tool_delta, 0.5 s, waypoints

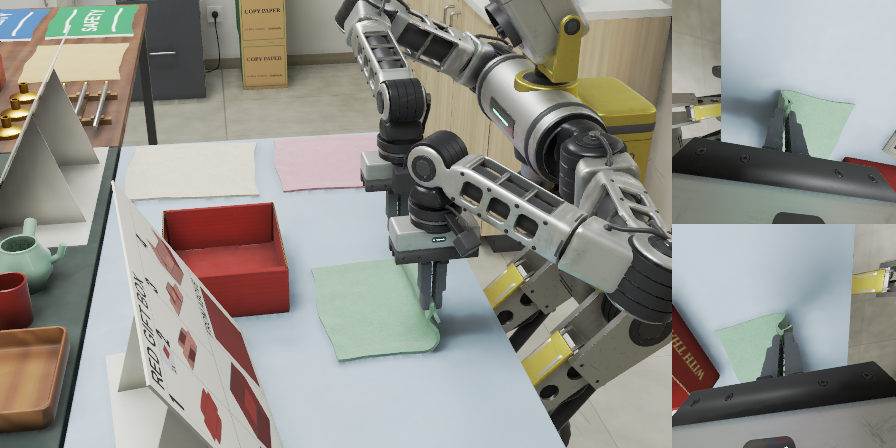R 92 660 1217, -1 100 1, 99 0 16, 4. L 126 661 1007, 1 100 1, -99 1 -16, 5. Base. Camera 739, 0 48 88, 100 1 0

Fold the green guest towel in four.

R499453506500500500496 L500547507499501500499 B500500500
